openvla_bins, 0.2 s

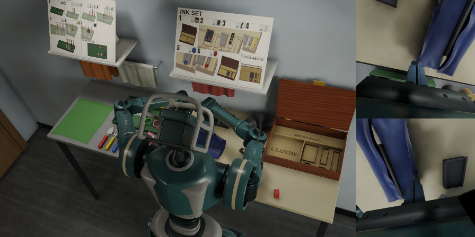R 176 69 1849, 15 64 75, 41 -73 54, 2. L 54 31 1916, 15 64 75, -39 74 -55, 2. Base. Camera 1512, -15 -65 -75

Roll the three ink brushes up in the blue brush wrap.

131 116 125 132 128 125 0 127 120 120 132 130 126 5 128 128 128
